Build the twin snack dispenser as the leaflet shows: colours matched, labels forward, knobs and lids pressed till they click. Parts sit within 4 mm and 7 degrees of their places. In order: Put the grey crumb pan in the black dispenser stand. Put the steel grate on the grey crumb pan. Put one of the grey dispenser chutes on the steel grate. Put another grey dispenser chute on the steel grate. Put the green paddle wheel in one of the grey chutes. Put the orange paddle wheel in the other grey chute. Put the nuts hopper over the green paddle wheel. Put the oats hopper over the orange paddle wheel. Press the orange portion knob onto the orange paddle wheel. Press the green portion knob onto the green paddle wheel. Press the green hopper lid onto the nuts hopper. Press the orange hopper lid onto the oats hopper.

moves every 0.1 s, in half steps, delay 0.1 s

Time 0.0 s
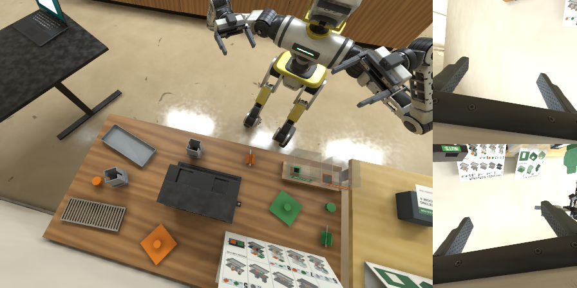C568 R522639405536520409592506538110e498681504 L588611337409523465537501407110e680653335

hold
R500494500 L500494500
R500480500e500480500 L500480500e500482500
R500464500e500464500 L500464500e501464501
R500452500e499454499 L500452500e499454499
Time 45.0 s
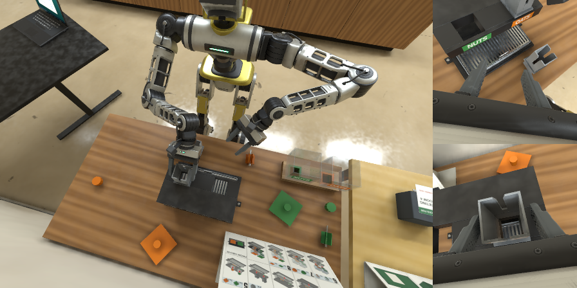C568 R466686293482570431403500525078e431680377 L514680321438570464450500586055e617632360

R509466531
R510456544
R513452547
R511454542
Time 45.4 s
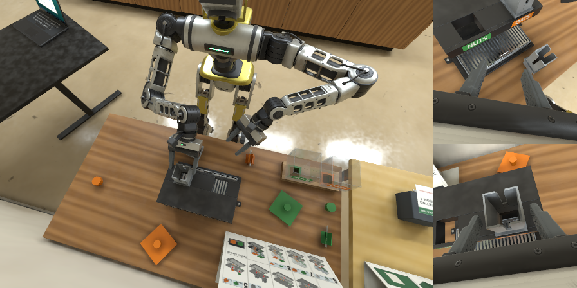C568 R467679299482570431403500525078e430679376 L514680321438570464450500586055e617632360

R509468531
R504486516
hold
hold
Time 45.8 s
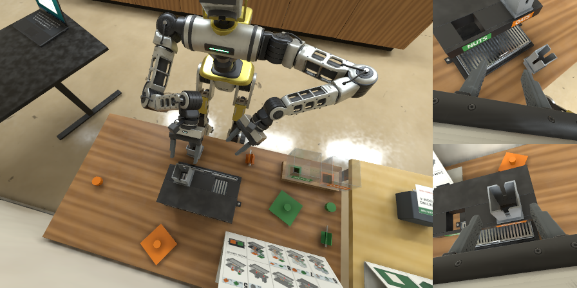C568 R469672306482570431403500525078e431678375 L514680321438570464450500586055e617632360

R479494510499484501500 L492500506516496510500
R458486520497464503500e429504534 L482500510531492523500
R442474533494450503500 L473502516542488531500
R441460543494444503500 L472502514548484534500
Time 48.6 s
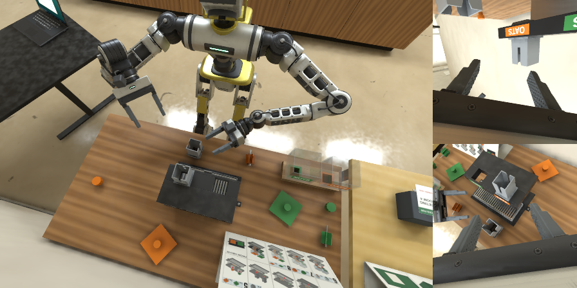C568 R446643330535571439414500450078e395662395 L492684324412520457537471411076e610657355

L499504499521488510503
L496508496542474520505
L493512496552468521500
L493514496552468521500e477532492
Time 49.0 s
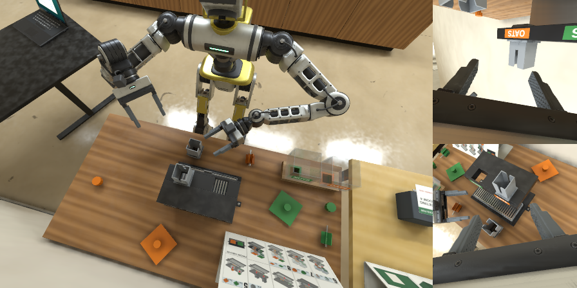C568 R446643330535571439414500450078e395662395 L491684324414520452546487412081e609659355

L493514496552468521500e477534492
L496518496552468521500
L496518496552468518500
L494520497552468518500
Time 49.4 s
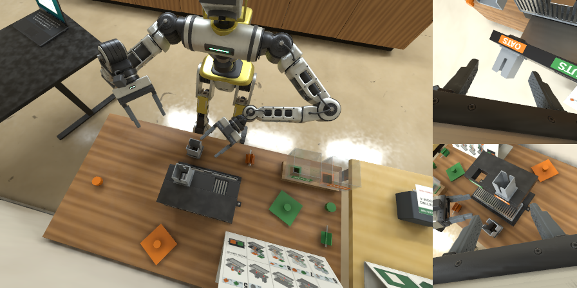C568 R446643330535571439414500450078e395662394 L490688323423529443564528428081e604665353

L494518497552468518500
L496520499554468520500
L496518499555468518500
L496518501554468517500
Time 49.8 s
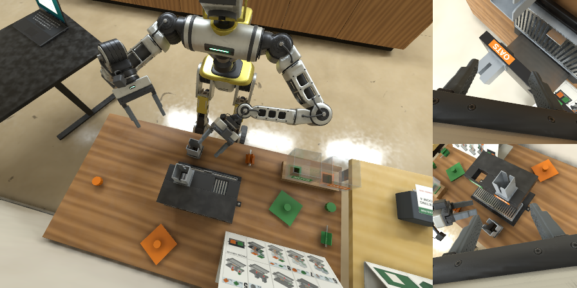C568 R446643330535571439414500450078e395662394 L489691322431540439571557458081e598670351

L494518503554470517500
L494516503554472517500
L494514503555472515500
L493514507557472514500
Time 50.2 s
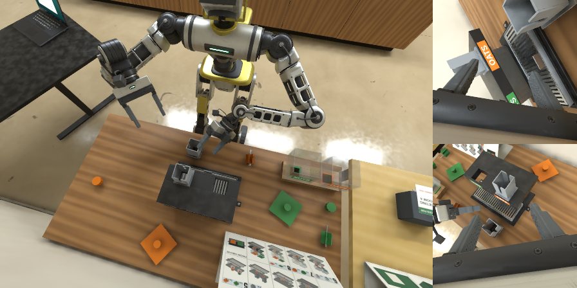C568 R446643330535571439414500450078e395662394 L488695323439556444567574501081e593673349

L490514510557474514500
L492512511557474514500
L492510514559476511500
L490510516561480510500
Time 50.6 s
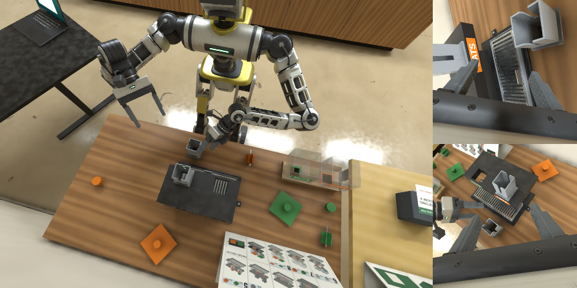C568 R446643330535571439414500450078e395662394 L486698325442571461552570550081e589675348

L489508517561482510500
L490508518562482508500
L492508520562486506500
L490508521562490503500
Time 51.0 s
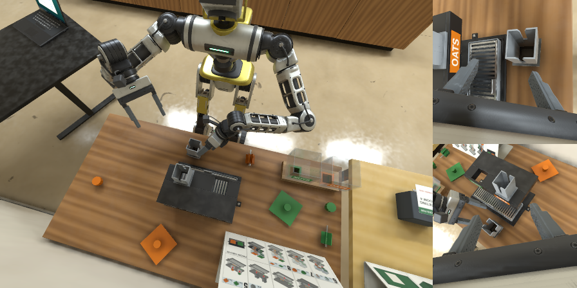C568 R446643330535571439414500450078e395662394 L484700328441579487538542583081e585676347

L492508517558492498500
L493508516548494497500
L497504508527498499500
hold
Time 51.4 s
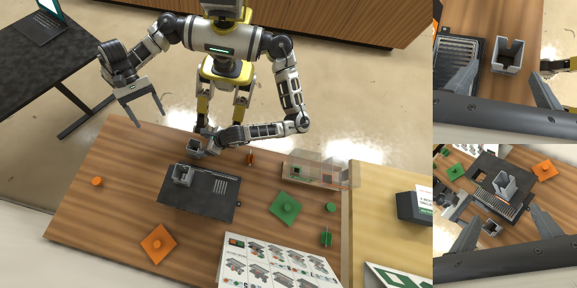C568 R446643330535571439414500450078e395662394 L482702332441579517532504595081e581678346

hold
L500500500500500500500
hold
L497504500
L486518503
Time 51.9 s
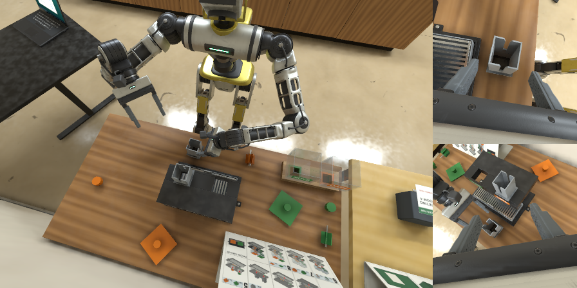C568 R446643330535571439414500450078e395662394 L482702333441578520532500595081e580678346

L473534507
L466542511
L465542510
L469540509
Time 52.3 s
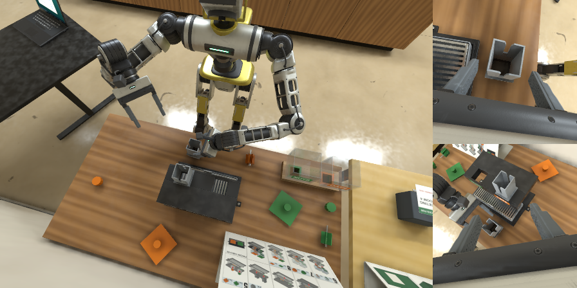C568 R446643330535571439414500450078e395662394 L478707333441578520532500595081e576681347

L475536509
L480528509500498500500
L483518506
L493510501
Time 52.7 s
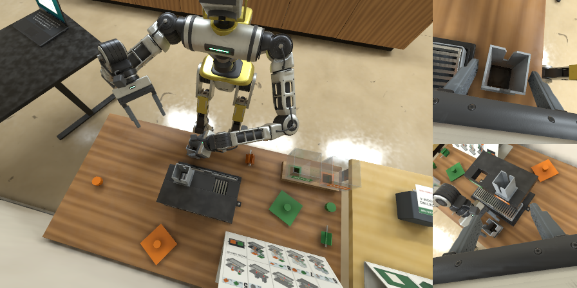C568 R446643330535571439414500450078e395662394 L472715336441578520532500595081e572684348

hold
L500500500
L500500500500500500462
hold
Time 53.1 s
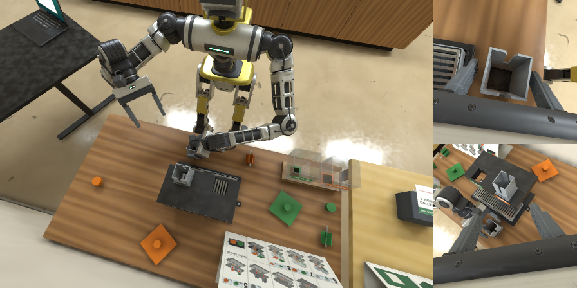C568 R446643330535571439414500450078e395662394 L471717336440578520531500595081e571685348

hold
hold
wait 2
L500470500
L501440496500496500500e503470480
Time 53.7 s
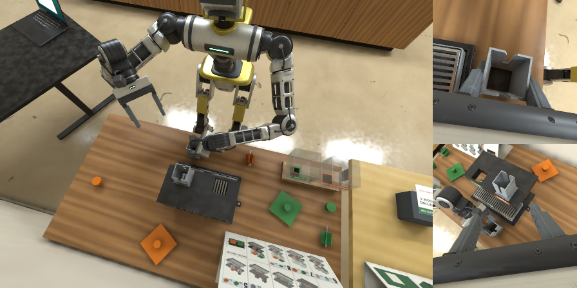C568 R446643330535571439414500450078e395662394 L471717336440578520531500595055e571685348

L507414484500486500500e508462477
L514402475500476500500
L521398462500466500500
L525402452500458500500
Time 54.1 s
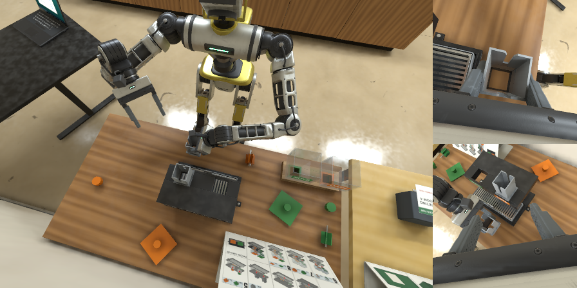C568 R446643330535571439414500450078e395662395 L472700333439578514522500598055e572678344

L530410445500452500500
L532416442500448500500
L535424439500446500500
L535434439500446500500
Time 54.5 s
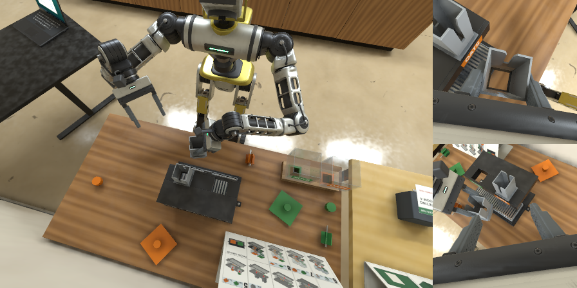C568 R446643330535571439414500450078e395662395 L477683323438578495492500600055e576669341

L535446439500446500500
L537458438500446500500
L538474439499446501500
L538486439499446501500
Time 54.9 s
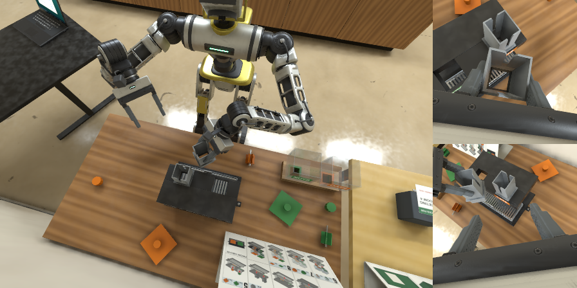C568 R446643330535571439414500450078e395662395 L485670310444578471454500589055e577662338

L537500438500446500500
L537510438500446500500
L537520441500446500500
L537524443500446500500
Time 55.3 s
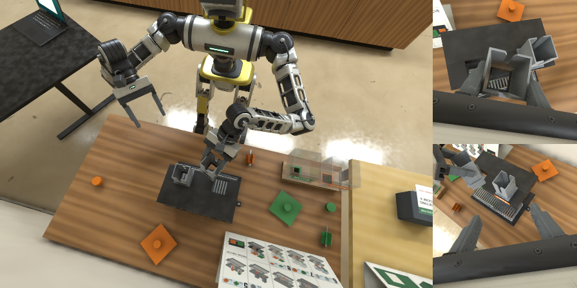C568 R446643330535571439414500450078e395662395 L494668295462578450420500560055e576661338

L532524450500454500500
L525520460499464499500
L516512479499478499500
L504504493
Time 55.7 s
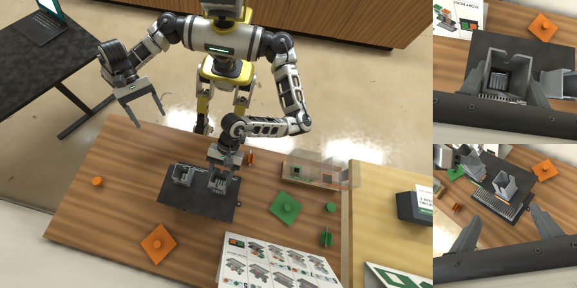C568 R446643330535571439414500450078e395662395 L501673285481578440404500529055e573662337

hold
L500500500
hold
L501500501
L501504501
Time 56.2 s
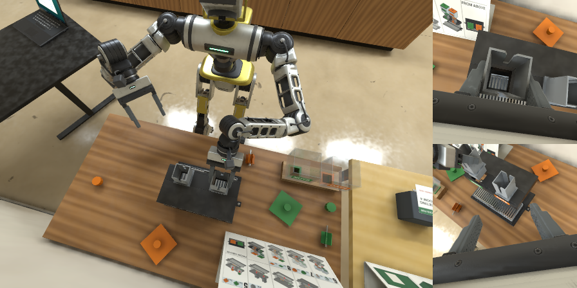C568 R446643330535571439414500450078e395662395 L502674284484578439403500526055e573662337

L501520501
L500538500e511512506
L500546500
L501544499
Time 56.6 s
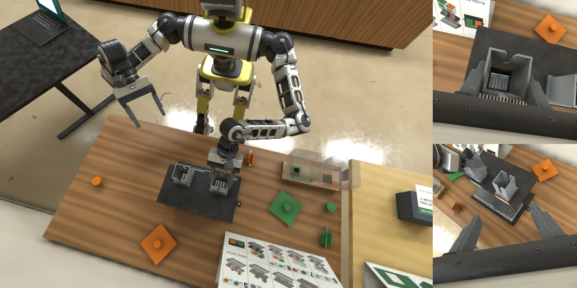C568 R446643330535571439414500450078e395662395 L502679284484578439403500526055e574663338

L500536500
L499528501
L499516501
hold
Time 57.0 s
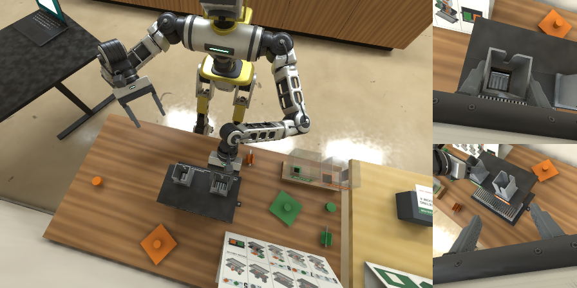C568 R446643330535571439414500450078e395662395 L502686284484578439403500526055e575667339

L500502500
hold
L500502500500500500522
hold
hold
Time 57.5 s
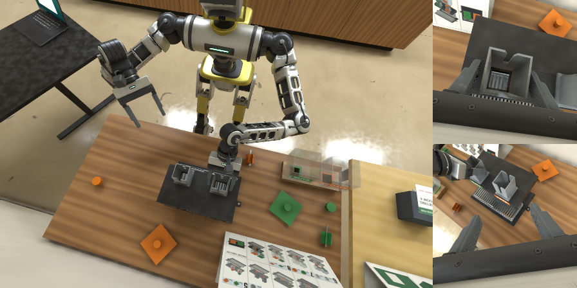C568 R446643330535571439414500450078e395662395 L502686284484578439403500526073e575667340

hold
L501498501
L504486510
L506470523
L509454534
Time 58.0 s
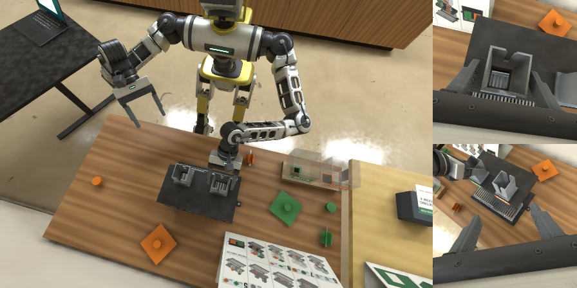C568 R446643330535571439414500450078e395662395 L502684285483578439403500526077e576667340

L511448540
L511450540
L510456535
L504474521
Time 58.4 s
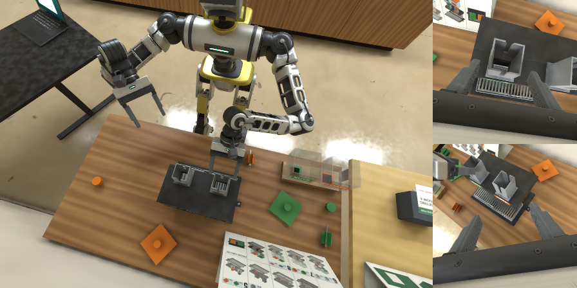C568 R446643330535571439414500450078e395662395 L504675293483577439403500526077e577664339

hold
hold
hold
L524502499499506501500
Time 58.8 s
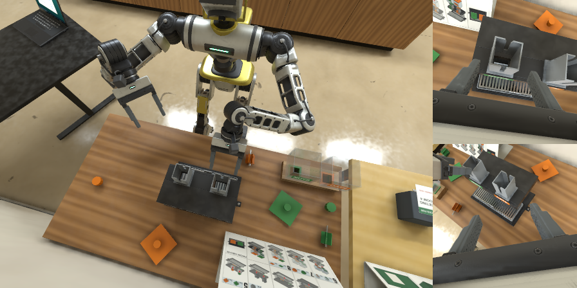C568 R446643330535571439414500450078e395662395 L505672295484578439403500526077e577663338

L554506497499510501485
L579512494497514503500
R500500500 L589514496497518503475e609498552
L596514494496520501500
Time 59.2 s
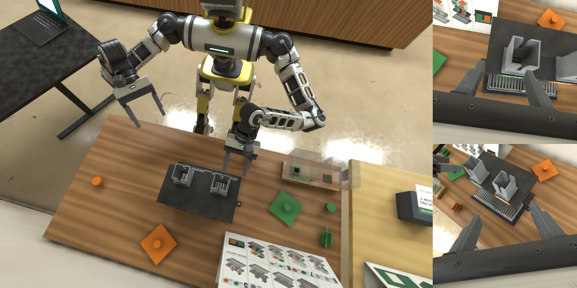C568 R446643330535571439414500450078e395662395 L517674294477576439406499534048e589664343

L598512496496518501491
L598514496496518501500
L598514498494518503500
L598516498494518503500
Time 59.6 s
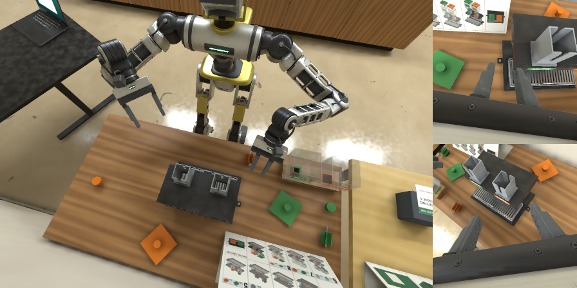C568 R446643330535571439414500450078e394662395 L535676294469574441411499545032e612661358

L595514498496516501500
L582510500496514501500
L564508501496510501500
L537504500
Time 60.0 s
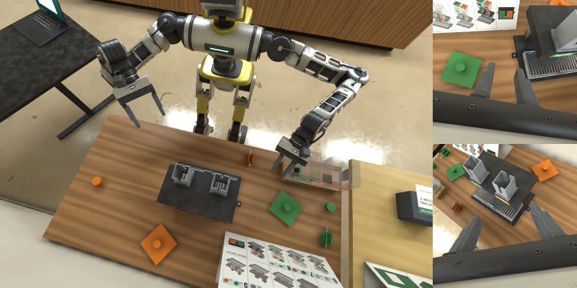C568 R446643330535571439414500450078e395662395 L557679294460571442417500556032e627649376

L513502499500502500500
hold
hold
B501500500
B508500500
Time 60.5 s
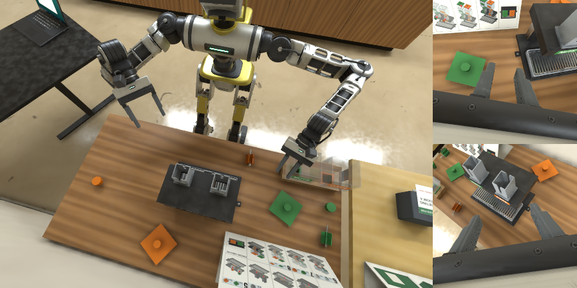C568 R446643330535571439414500450078e395662395 L560679293459571442418500558032e629645380

B522500500
B537500500
B549500500
B557500500
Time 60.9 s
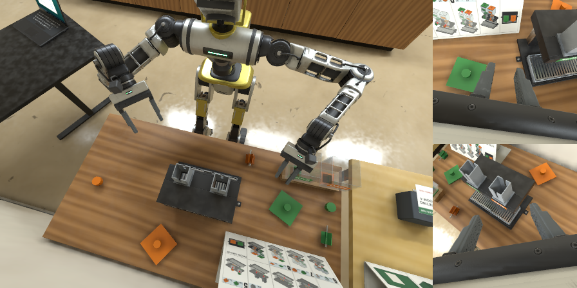C568 R444643323535570438414499450078e392662387 L557679286459571442418500558032e627645372

B559500500
B556500500
B547500500
B536500500
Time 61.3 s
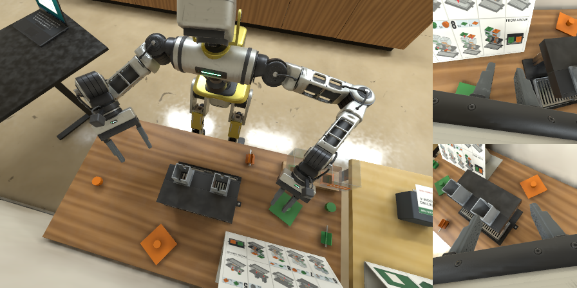C568 R438643301535571439414500450078e386662363 L552680264459571442418500558032e620645348

B521500500
hold
hold
hold
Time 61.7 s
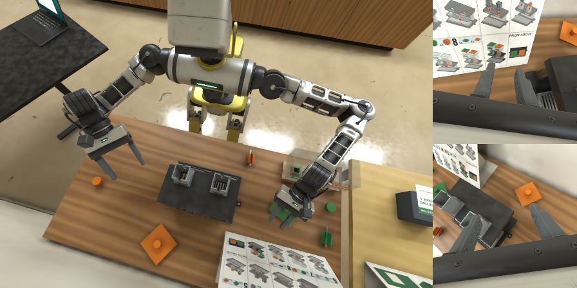C568 R434644288535571439414500450078e383662353 L548680251459571443418500558032e618645338

hold
hold
hold
L528514497506496497500
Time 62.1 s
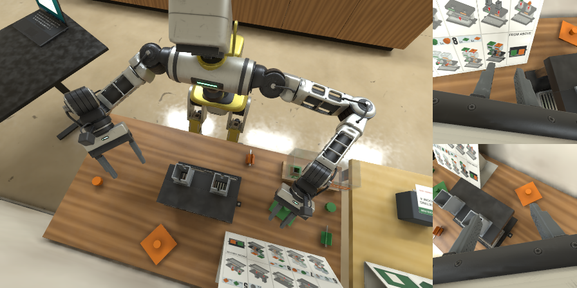C568 R435643289535571439414500450078e383662353 L548680252459571442418500558032e618645339

L559530494513492493500
L585544494518488490500
L596550494521486490500
L605552494523484489500
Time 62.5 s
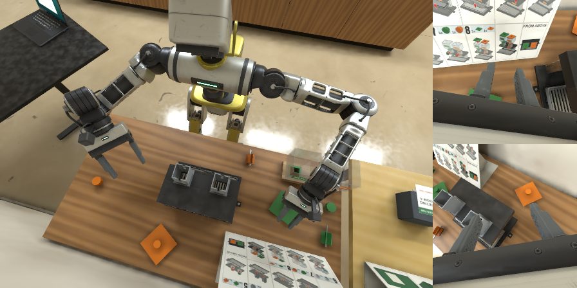C568 R435643289535571439414500450078e383662353 L557684251464575445416499554032e619643341

L606552496523486489500
L605552497523486489500
L603550498521486490500
L603552501521486490500
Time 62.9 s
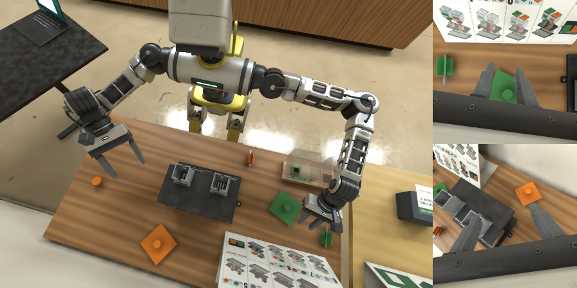C568 R435643289535571439414500450078e383662353 L582696250477587457410498544032e619642341

L603552501520486489500
L603550501518486490500
L602548503518486490500
L589542504517488491500
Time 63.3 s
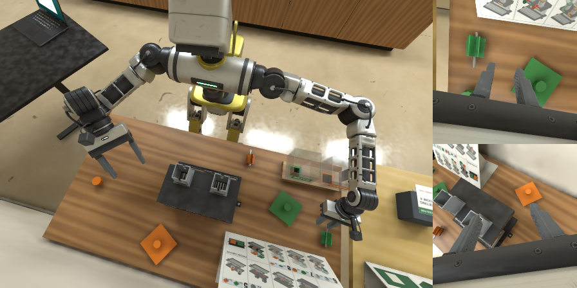C568 R435643289535571439414500450078e383662353 L604707250487594469406498534032e618646339

L569534504513492493500
L540520503
hold
hold
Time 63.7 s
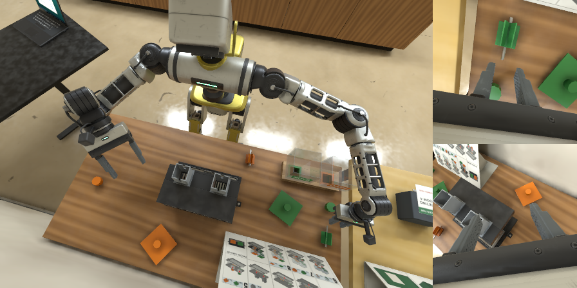C568 R435643289535571439414500450078e383662353 L618714251492597477404499528032e616652335

hold
L500520494501498499500
L499542490
L496554487
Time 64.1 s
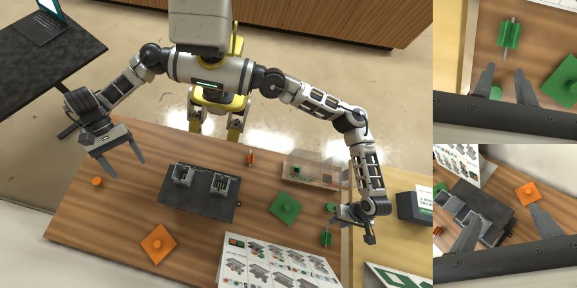C568 R435643289535571439414500450078e383662353 L619715251493597477404500528032e615653335

L497554486499500499500
L497550486
L499544490
L499532493
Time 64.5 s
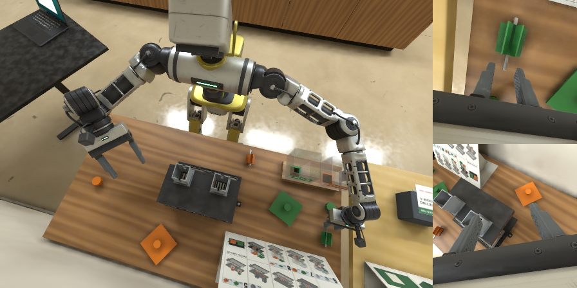C568 R435643289535571439414500450078e383662353 L618727248494597477404500528032e612659331

L497524494
L499512496
hold
hold
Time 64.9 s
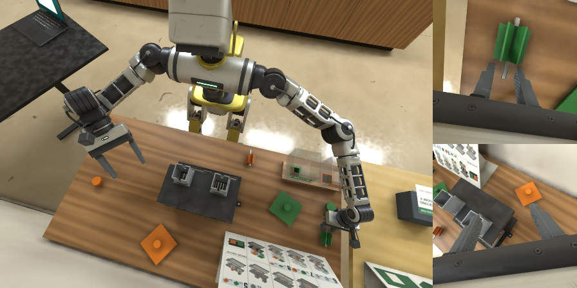C568 R435643289535571439414500450078e383662353 L617733247494597477404500528032e610662329

L500500500500500500468
hold
hold
hold
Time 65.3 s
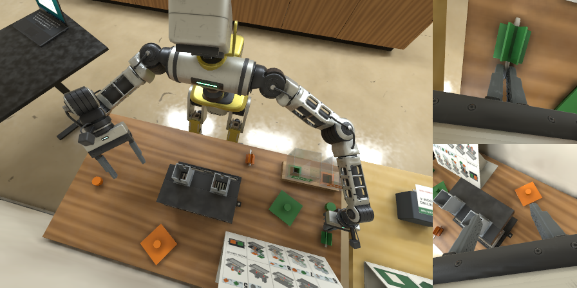C568 R435643289535571439414500450078e383662353 L618732247494597477404501528007e610662329

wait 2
L497480500
L492458500
L472446497496500501500
L448450496494502503500
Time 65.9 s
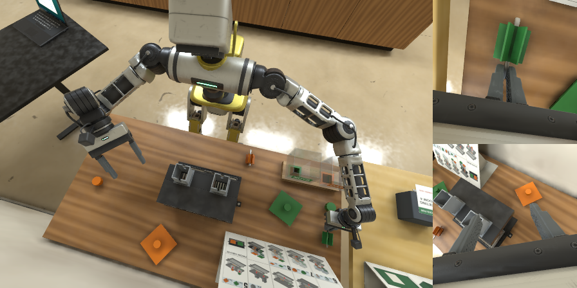C568 R435643289535571439414500450078e383662353 L617728247494597477404501528007e611660330

L424454494492504503500
L408454493489504506500e513474513
L400456493489504506500
L398456495489504506500
